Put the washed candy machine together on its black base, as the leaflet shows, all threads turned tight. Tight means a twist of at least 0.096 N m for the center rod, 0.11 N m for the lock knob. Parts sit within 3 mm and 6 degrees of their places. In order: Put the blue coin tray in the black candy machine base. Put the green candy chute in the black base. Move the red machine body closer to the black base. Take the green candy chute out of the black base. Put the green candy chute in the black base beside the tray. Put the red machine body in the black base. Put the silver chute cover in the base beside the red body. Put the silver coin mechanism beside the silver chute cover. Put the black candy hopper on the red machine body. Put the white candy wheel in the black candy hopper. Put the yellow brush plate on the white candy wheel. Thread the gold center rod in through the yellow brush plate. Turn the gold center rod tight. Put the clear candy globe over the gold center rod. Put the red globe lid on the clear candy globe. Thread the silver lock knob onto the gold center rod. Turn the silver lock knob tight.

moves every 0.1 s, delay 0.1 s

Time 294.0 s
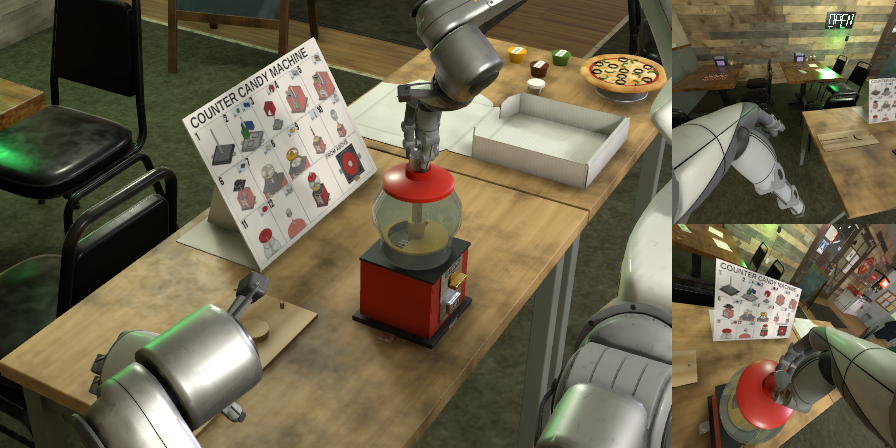C532 R529702610495600501488498599021t515531634i525569636m506569635r489564631e607620626 L459679451522584550591500459104t509510633i525388635m506387635r489387631e512695367

R501499500500554499500t501519494e452502483
R501499501500555499500t501519494
R501499501500555499500t501519494
R501499501500555499500t501519494
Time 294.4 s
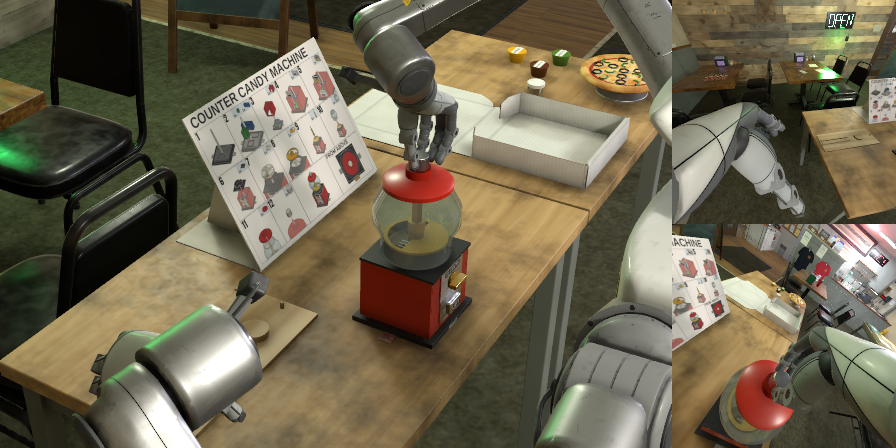C532 R529702610498600505564497577021t515531634i525569636m506568635r489564631e588620619 L459679451522584550591500459104t509510633i525388635m506387635r489387631e512695367

R502499501500554500500t501519494e481515500
R502500501499554500500t501519494
R502499502499555500500t501519494m501497499
R502499502499555500500t501519494e503515511
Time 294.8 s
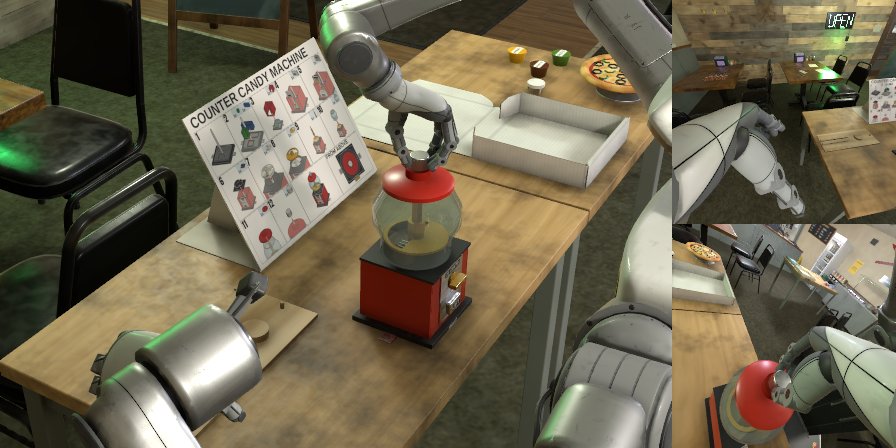C532 R529702610503600504600497508021t515531634i525569636m506568634r489564631e580626619 L459679451522584550591500459104t509510633i525388635m506387635r489387631e512695367

R502499502499555501500t501520494
R503499502499554501500t501519494
R503499502499554501500t501519494e527506516
R503499502499555501500t501520494
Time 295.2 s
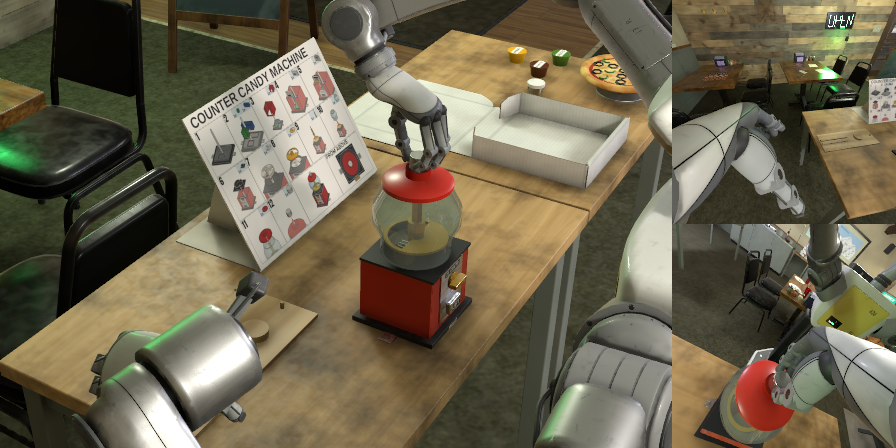C532 R529702610505600501575497434021t515531634i525569636m507568635r489564631e585631625 L459679451522584550591500459104t509510633i525388635m506387635r489387631e512695367

R503499501499555501500t501519494e543509520
R504499501499555501500t501519494
R504499501499555501500t501520494
R504499501499555501500t501519494e556505511
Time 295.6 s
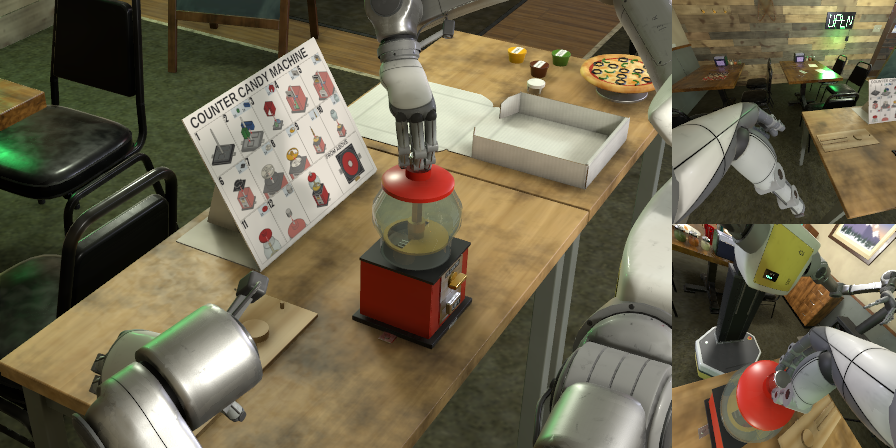C532 R529702610505600498503498400021t515531634i525569636m507569635r489564631e602633632 L459679451522584550591500459104t509510633i525388635m506387635r489387631e512696367

R504499501500555501500t501519494e556504507
R504499501500555501500t501519494e553503503
R504499500500554502500t501519494e548502500
R503499500500553502500t501519494e538496495
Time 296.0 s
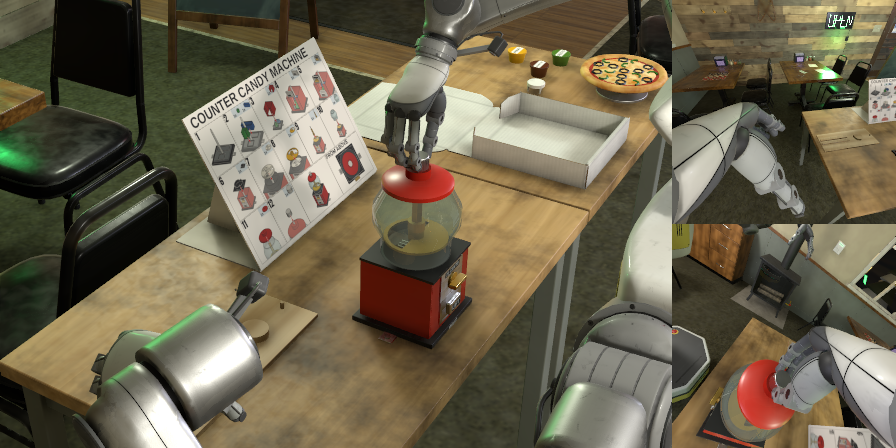C532 R529702610502600496430499429021t515532634i525569636m507569635r489564631e625633635 L459679451522584550591500459104t509510633i525388635m506387635r489387631e512696367

R503499499499542502500t501518495
R503498499499528502500t501518495
R502499499500515501500t500518495
Rt500518495
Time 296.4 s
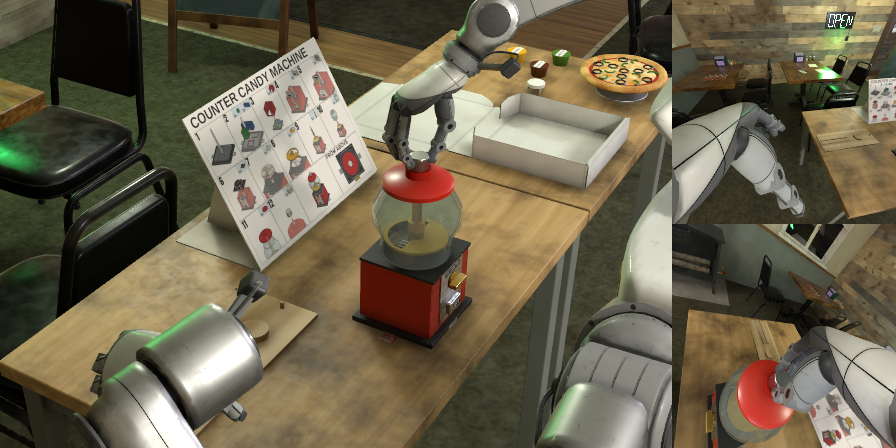C532 R529702610498600495403497477021t516532634i525570636m507569635r489564631e637629632 L459679451522584550591500459104t509510633i525388635m506387635r489387631e512695367

Rt500518494m500495498
Rt500518494
Rt500514496i499489497m500496499
Rt500505499i500496499m500499500
Rt500499500i500501500m500501500
Rr500501500
Rt500499500i499501500m500501500r500502500
Rm500501500
Rt500498500i500502500m500503500r500503500
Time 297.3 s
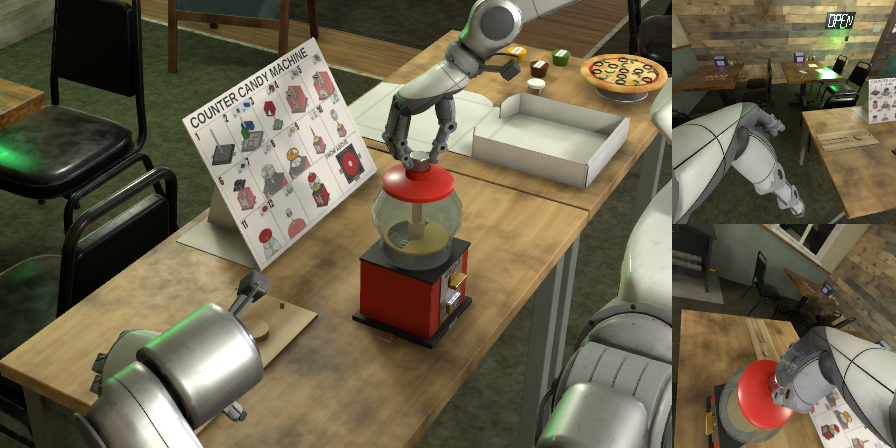C532 R529702610498600495403497477026t515530634i525572636m507571635r488565631e636629632 L459679451522584550591500459104t509510633i525388635m506387635r489387631e512695367

Rt499495500i500506500m500506500r500507500
Ri500505500m500506500r500510500
Ri500502499m500503500r500509500
R501499501500499500500t500499500m500499500
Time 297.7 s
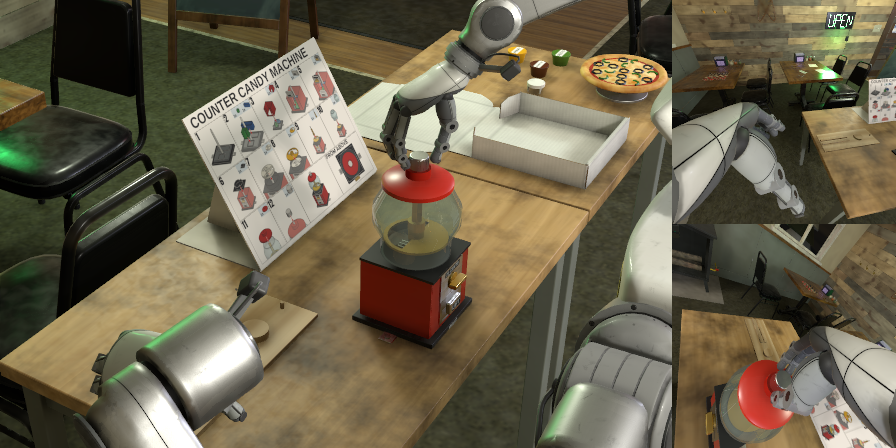C532 R530702610498600496403497477035t514526634i525577636m507577635r488573631e636629632 L459679451522584550591500459104t509510633i525388635m506387635r489387631e512695367

R501499500500492500500m500499500
R501499500500481500500
R502500501500466500500
R501500502500452500500
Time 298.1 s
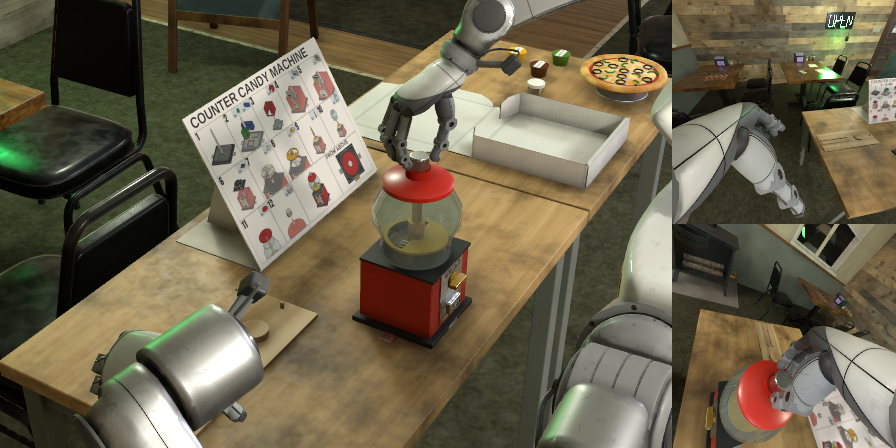C532 R530702610499600496409497458035t514525634i525576635m507576635r488577631e635632634 L459679451522584550591500459104t509510633i525388635m506387635r489387631e512695367

R501500501500445500500e457514509
R500500500500443500500
R500500498500443500500
R500500498500443499500
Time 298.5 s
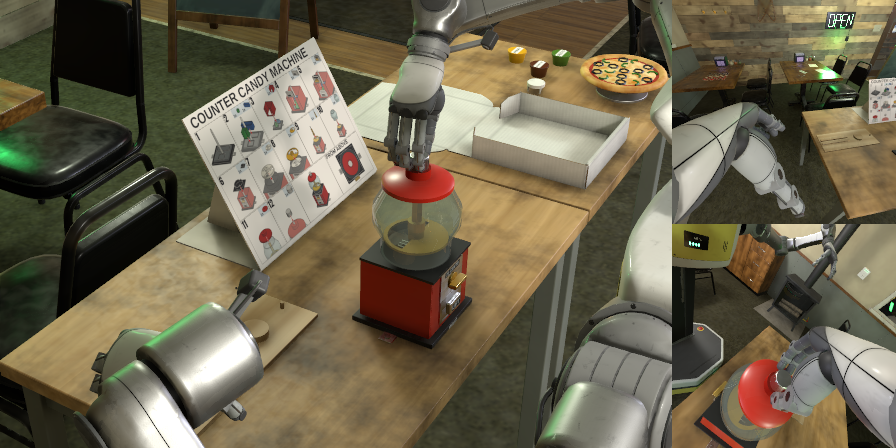C532 R530702610501600497468497405035t514525634i525576635m507576635r488577631e620638637 L459679451522584550591500459104t509510633i525388635m506387635r489387631e512695367

R501500499500442498500e438504491
R501499500501443498500
R501499500501442499500
R501500499502442499500e455497482
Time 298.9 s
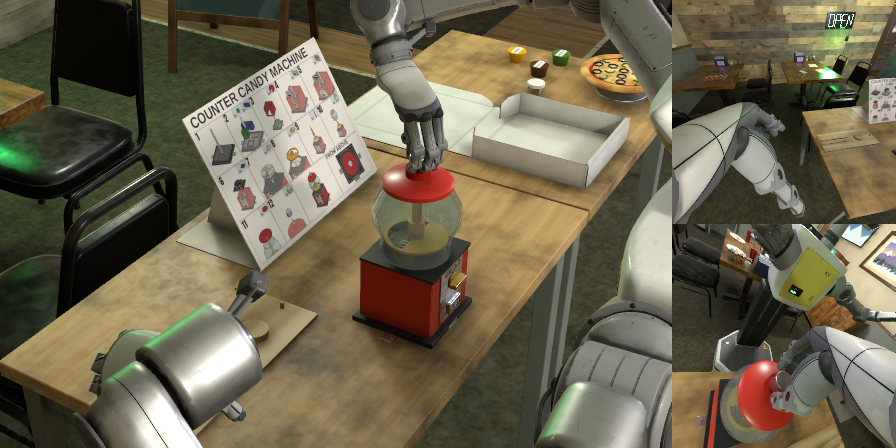C532 R529702610503600498550497413035t514525634i525576635m507576635r488577631e597641634 L459679451522584550591500459104t509510633i525388635m506387635r489387631e512695367

R501499499502443499500e461485477
R501498499502443499500e469471471
R501498499502443499500e477464469
R502498500502442500500e487468475
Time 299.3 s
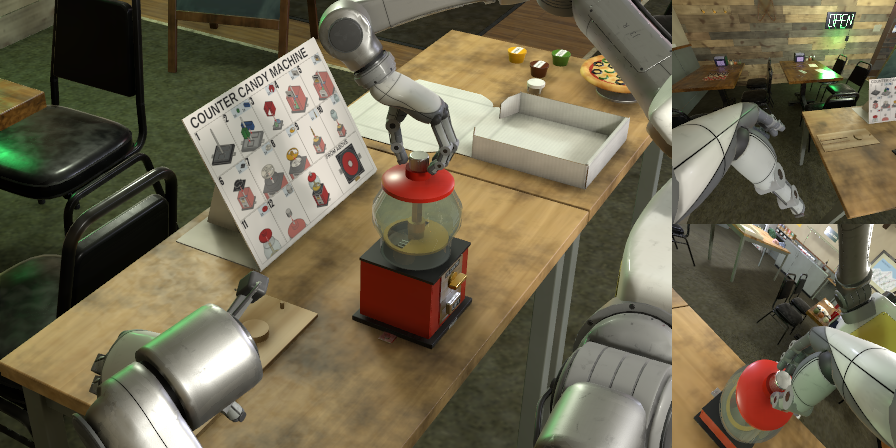C532 R529703610503600502598498481035t514525634i525576635m507576635r488577631e583635626 L459679451522584550591500459104t509510633i525388635m506387635r489387631e512695367

R502498501502442500500
R503499501502443500500
R502499501502443500500e515484497
R502498501502442501500
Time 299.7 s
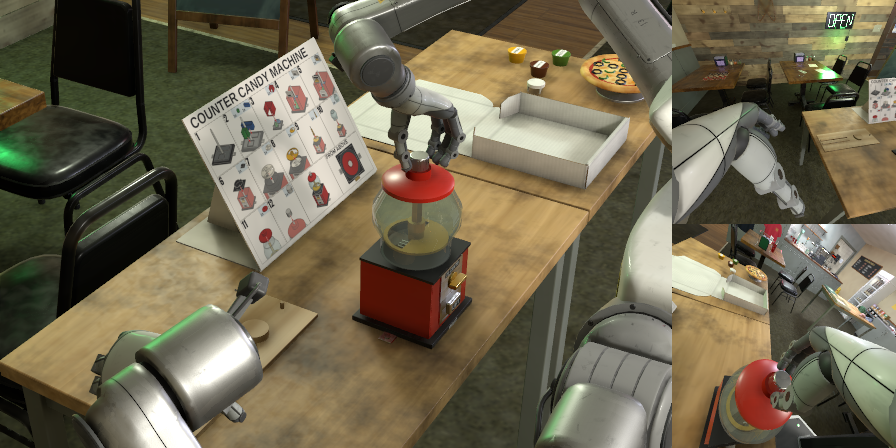C532 R529703610500600503579498561035t514525634i525576635m507576635r488577631e582624619 L459679451522584550591500459104t509510633i525388635m506387635r489387631e512695367

R502497501501442501500e531488506
R502498500501443501500
R502499501501443501500
R501498501501442501500
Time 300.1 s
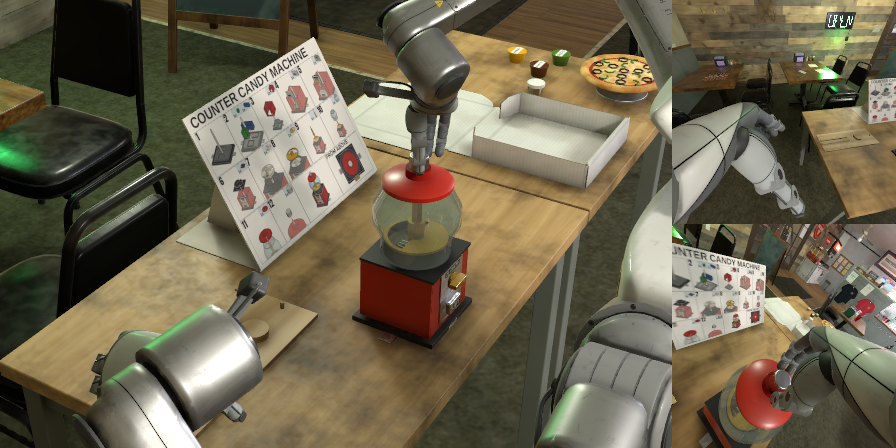C532 R529703610497600503506498600035t514525634i525576635m507576635r488577631e596619623 L459679451522584550591500459104t509510633i525388635m506387635r489387631e512695367

R502498501500443501500
R502499501500445501500
R502498501500456502500
R502498501500470502500
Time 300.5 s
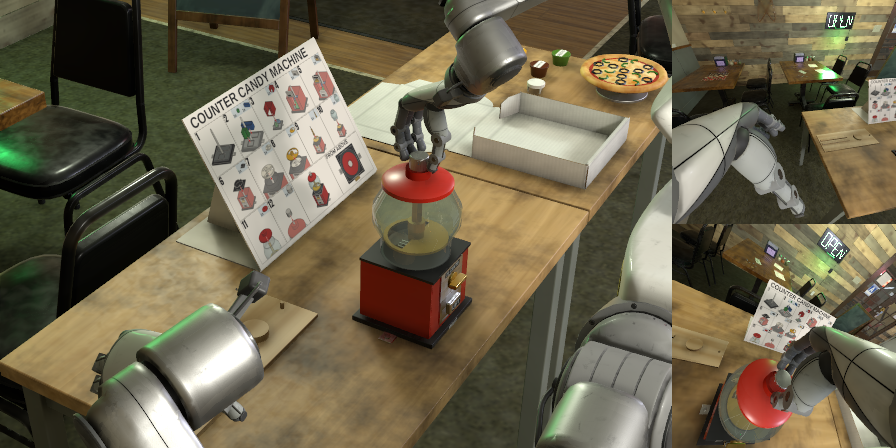C532 R529703610497600500431498573035t514525634i525576635m507576635r488577631e620626631 L459679451522584550591500459104t509510633i525388635m506387635r489387631e512695367

R501499500500484502500
hold
R501499500
hold
